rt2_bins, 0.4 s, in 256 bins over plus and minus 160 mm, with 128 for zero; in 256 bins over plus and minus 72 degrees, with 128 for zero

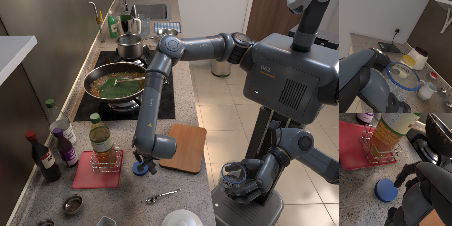R 572 -256 60, 0 2 -100, -18 -98 -2, 26, tips 17 18 108, 27 77 110, 6 44 75, -13 40 66. L 526 63 241, 52 -71 -47, -81 -59 -1, 61, tips 17 -6 123, 27 -82 125, 6 -85 125, -14 -43 56. Camera 921 205 835, -54 -52 -66, -69 73 -1

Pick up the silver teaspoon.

0 127 155 127 130 128 111 216 128 129 128 128 122 128 128 128 128 128 128 128 128 128 128 128 128 128 132 128 128 128 128 128 128 128 128 128 128 128 128
